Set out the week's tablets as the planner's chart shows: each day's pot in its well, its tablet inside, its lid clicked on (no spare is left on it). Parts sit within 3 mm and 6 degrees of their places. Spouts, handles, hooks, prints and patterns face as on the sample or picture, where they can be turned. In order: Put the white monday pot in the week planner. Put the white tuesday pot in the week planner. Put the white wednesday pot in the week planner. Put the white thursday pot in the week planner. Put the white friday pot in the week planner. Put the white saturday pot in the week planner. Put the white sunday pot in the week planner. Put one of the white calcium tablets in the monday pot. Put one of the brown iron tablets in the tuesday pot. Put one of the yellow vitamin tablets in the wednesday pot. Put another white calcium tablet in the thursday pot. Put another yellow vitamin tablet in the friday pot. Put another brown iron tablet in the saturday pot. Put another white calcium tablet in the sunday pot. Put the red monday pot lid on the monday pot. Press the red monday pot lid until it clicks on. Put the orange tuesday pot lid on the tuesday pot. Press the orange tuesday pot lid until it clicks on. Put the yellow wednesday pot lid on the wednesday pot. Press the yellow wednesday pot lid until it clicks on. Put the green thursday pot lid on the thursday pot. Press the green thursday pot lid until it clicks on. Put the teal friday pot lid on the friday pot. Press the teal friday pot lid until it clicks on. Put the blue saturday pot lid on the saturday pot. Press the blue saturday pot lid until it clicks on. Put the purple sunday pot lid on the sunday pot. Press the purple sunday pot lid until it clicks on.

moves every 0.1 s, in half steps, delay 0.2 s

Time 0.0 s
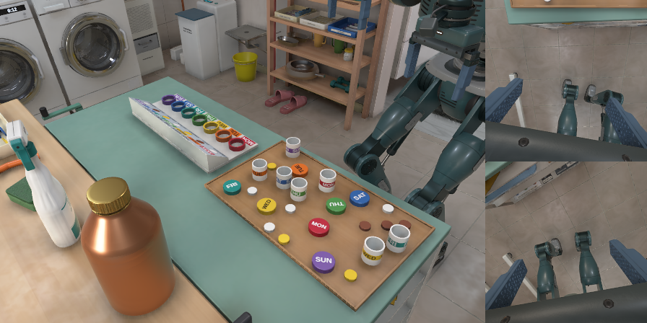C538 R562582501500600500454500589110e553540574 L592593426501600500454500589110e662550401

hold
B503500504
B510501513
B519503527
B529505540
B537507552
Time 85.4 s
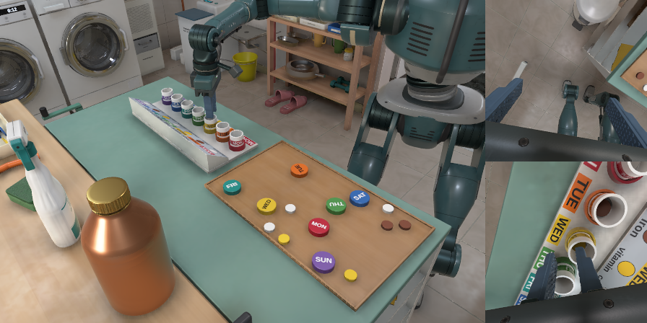C538 R470637479500600500485500401026e507579544 L628593354500600501411500545110e699550375

R500520500
R502512500
R502504498
R503504495
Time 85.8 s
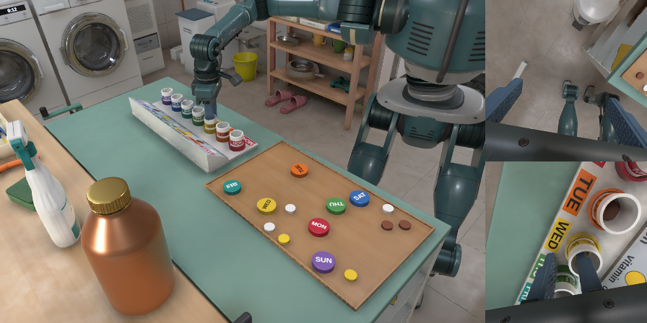C538 R470643479500600500485500401026e507579543 L628593354500600501411500545110e699550375

hold
R504500497
R502494498
R500480500
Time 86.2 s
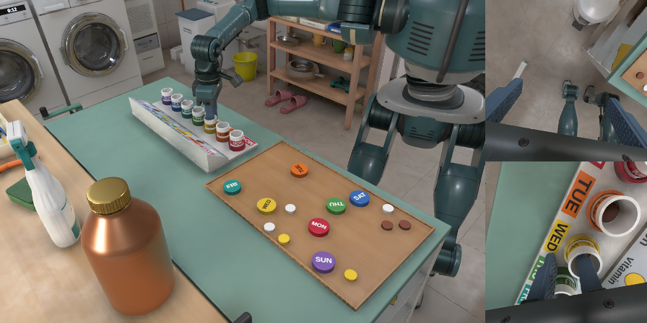C538 R471643478500600500484500401026e507579543 L628593354500600501411500545110e699550375

R498468502
R498464502
R498466500
R498478490
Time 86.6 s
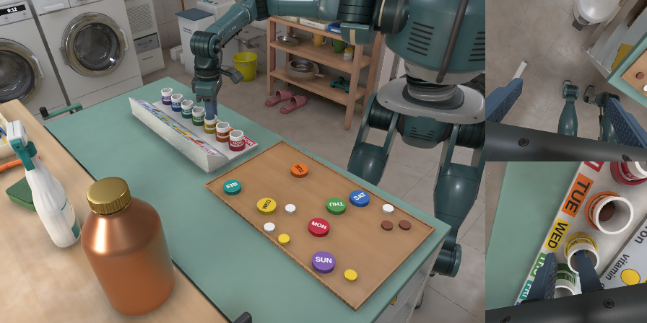C538 R471639478500600500485500401026e507579544 L628593354500600501411500545110e699550375

R498490480
R497498474
R496500478
R498500488
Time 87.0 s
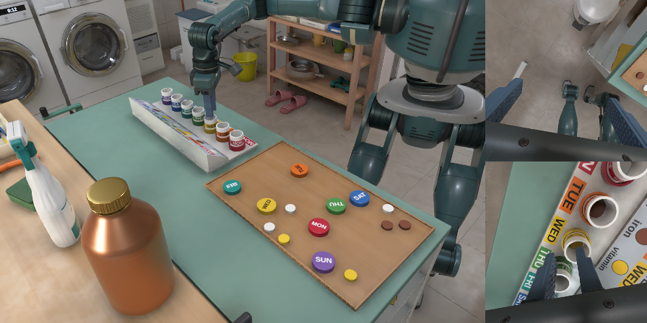C538 R470634476500600500485500401026e506578542 L628593354500600501411500545110e699550375

hold
hold
R503496495
R508492486500500500511
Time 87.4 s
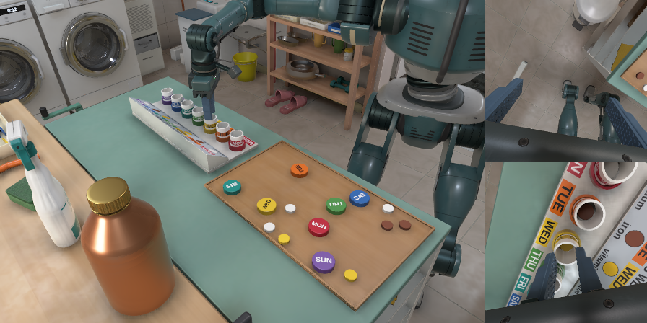C538 R470634474500600500485500401026e504577540 L628593354500600501411500545110e699550375

R521486463
R535484440
R552488411
R564492390
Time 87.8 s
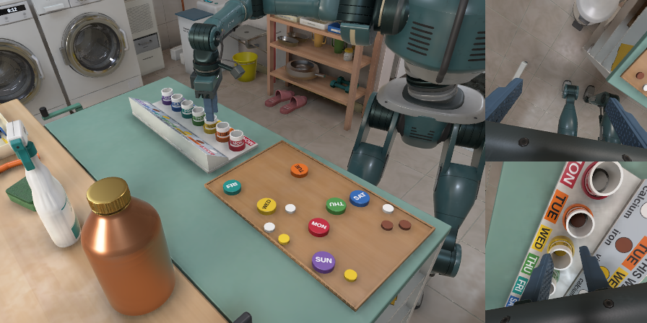C538 R474632467500600500484500401037e501576536 L628593354500600501411500545110e699550375

R573498380
R572500378498500498500
R572504378e471462381
R573506380e480462376
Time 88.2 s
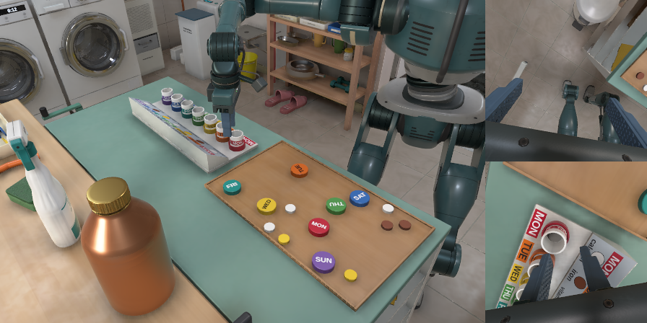C538 R486630446500600501484501401037e494571522 L628593354500600501411500545110e699550375

R574512378e491470367
R575522380e503482365
R573526380498498498500e515490365
R570528387
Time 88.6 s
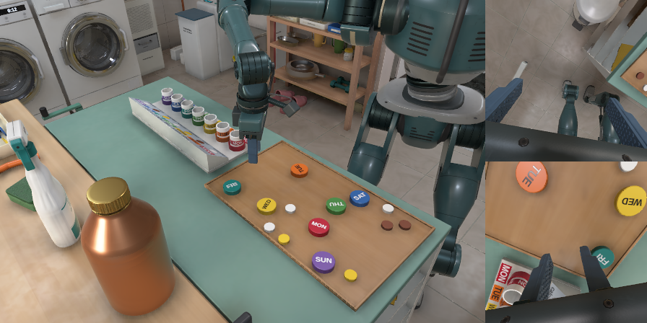C538 R501632420500600501484501401037e490563496 L628593354500600501411500545110e699550375

R561528403
R548526423500500498500
R527520452
R512512477
